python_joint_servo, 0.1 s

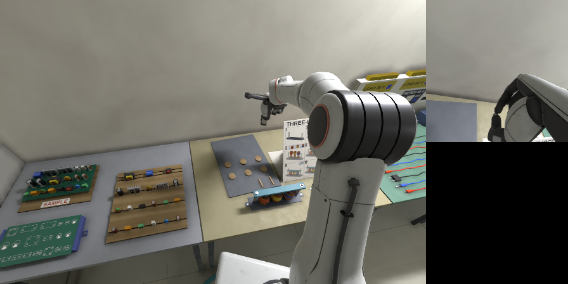R joints -7 27 93 -19 26 15, 772 92 250, 3 3 -100, 100 -6 3, 0, tips 24 52 154, 26 79 157, 9 63 89, -14 60 80, -31 59 72. Torso joints 593. Base. Camera 20 174 859, 67 15 -73, 22 -98 0
arm.servo_j([-0.121, 0.480, 1.615, -0.333, 0.446, 0.253])
arm.gripper.move(0.000)
arm.move_thumb(0.024, 0.052, 0.154)
arm.move_index(0.026, 0.079, 0.157)
arm.move_middle(0.009, 0.063, 0.089)
arm.move_ring(-0.014, 0.060, 0.080)
arm.move_little(-0.031, 0.059, 0.072)
torso.move(0.593)
base.move(0.000, 0.000, 0.000)

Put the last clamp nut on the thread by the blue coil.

arm.servo_j([-0.060, 0.387, 1.688, -0.021, 0.480, -0.201])
arm.move_thumb(0.025, 0.058, 0.152)
arm.move_index(0.027, 0.074, 0.154)
arm.move_middle(0.009, 0.062, 0.090)
arm.move_ring(-0.015, 0.060, 0.080)
